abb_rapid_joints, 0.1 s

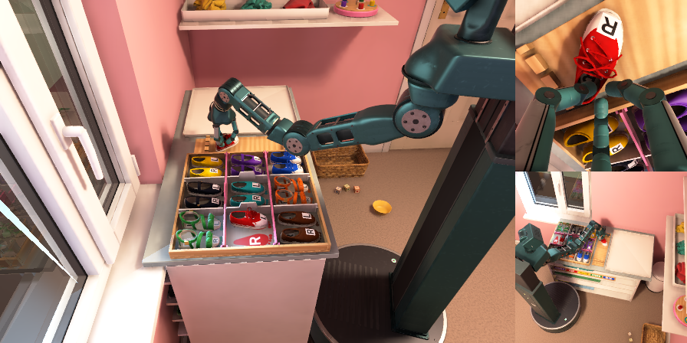R joints 14 53 67 -14 -83 -160, 659 -176 52, 0 0 -100, -80 60 0, 14, tips 0 -15 152, 13 8 152, -13 8 152. Torso joints 443. Base. Camera 280 766 758, 19 -74 -65, -97 -25 -1
MoveAbsJ [14.3,53.3,66.8,-14.5,-82.6,-160.2], vmax, fine, tool0;
g_MoveTo 14.1;
Set_thumb [0.0,-15.5,152.5];
Set_index [13.1,7.5,152.1];
Set_middle [-13.4,7.7,152.5];
Set_torso [443.4];
Set_base [0.0,0.0,0.0];

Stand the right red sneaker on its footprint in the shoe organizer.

MoveAbsJ [14.3,53.0,66.1,-14.5,-81.6,-160.0], vmax, fine, tool0;
g_MoveTo 6.3;
Set_thumb [0.0,-10.5,152.5];
Set_index [9.1,5.5,152.1];
Set_middle [-9.4,5.7,152.5];
